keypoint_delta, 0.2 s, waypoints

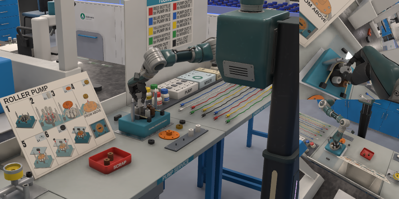R -44 625 1762, 15 97 19, -80 0 60, 6, tips 15 32 124, 15 62 125, 7 45 63, -10 42 56, -22 41 51. Base. Camera 768, 0 33 94, 100 0 0

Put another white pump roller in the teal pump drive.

R499503500494499505505499497t501512496i502487496m500500500r500500500l501500500 B500500500
